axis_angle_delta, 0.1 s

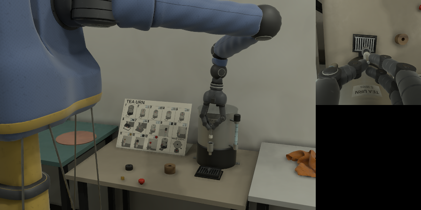R 768 -353 247, -7 7 -99, -15 99 8, 0, tips 0 -11 176, 15 10 178, -15 5 177. Base. Camera -774 -906 779, 85 46 -26, 48 -88 -1

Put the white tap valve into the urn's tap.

position: 0.0 -0.1 -1.6; rotation: -0.69 -0.37 -0.63 0.8; thumb: 0.0 0.2 -0.1; index: 0.0 -0.4 -0.2; middle: 0.0 0.0 0.0
base: 0.0 0.0 0.0
